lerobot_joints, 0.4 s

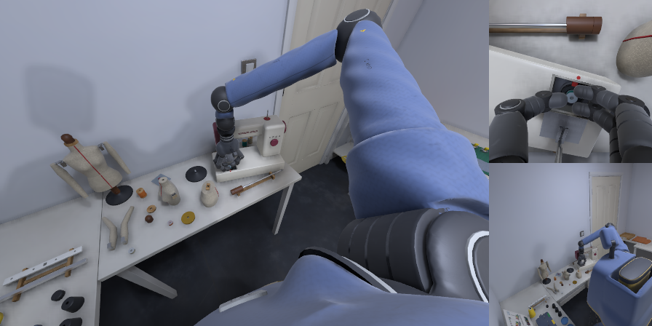R joints 112 41 -126 115 -65 6 72, 689 -248 826, 0 0 -100, 3 100 0, 7, tips 0 -16 158, 15 14 160, -15 13 159. Torso joints 611. Base. Camera 128 -44 1430, 64 -33 -70, -46 -89 0
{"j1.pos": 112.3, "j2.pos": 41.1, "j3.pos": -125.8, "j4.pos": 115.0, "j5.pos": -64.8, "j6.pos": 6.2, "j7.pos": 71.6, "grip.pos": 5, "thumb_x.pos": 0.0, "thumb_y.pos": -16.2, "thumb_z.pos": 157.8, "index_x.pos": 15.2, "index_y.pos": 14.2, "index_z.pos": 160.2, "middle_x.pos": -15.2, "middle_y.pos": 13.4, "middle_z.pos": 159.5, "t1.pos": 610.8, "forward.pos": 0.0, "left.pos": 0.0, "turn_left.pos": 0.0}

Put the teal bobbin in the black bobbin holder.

{"j1.pos": 112.1, "j2.pos": 41.0, "j3.pos": -125.9, "j4.pos": 114.8, "j5.pos": -64.7, "j6.pos": 6.2, "j7.pos": 71.6, "grip.pos": 9, "thumb_x.pos": 0.0, "thumb_y.pos": -19.2, "thumb_z.pos": 158.8, "index_x.pos": 15.2, "index_y.pos": 17.2, "index_z.pos": 160.2, "middle_x.pos": -15.2, "middle_y.pos": 18.5, "middle_z.pos": 160.2, "t1.pos": 610.5, "forward.pos": 0.0, "left.pos": 0.0, "turn_left.pos": 0.0}
